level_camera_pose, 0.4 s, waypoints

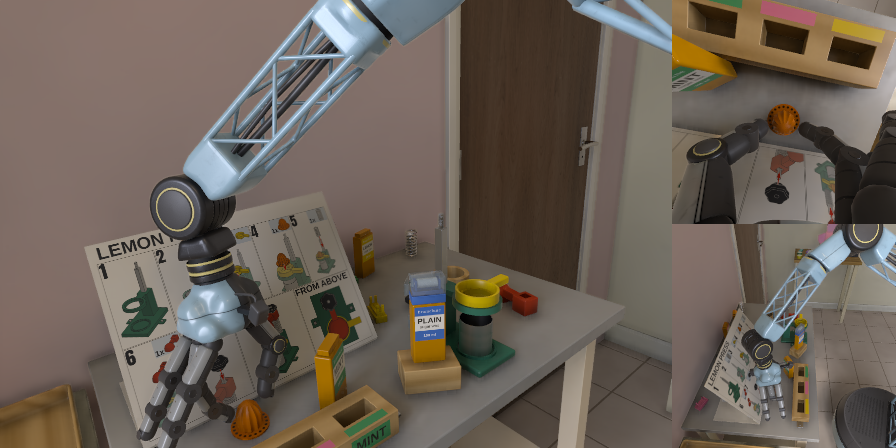R -160 405 514, 12 98 -13, -72 0 -69, 40, tips 0 -33 175, 30 124 158, 0 30 177, -30 124 158. Base. Camera 456, -2 30 95, 100 8 0
R460601379512598487428500431040t500500500i500500500m500500500r500500500 B500500500

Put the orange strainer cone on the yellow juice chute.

R460604378512598487428500431040t500501501i500503498m500500501r500501499
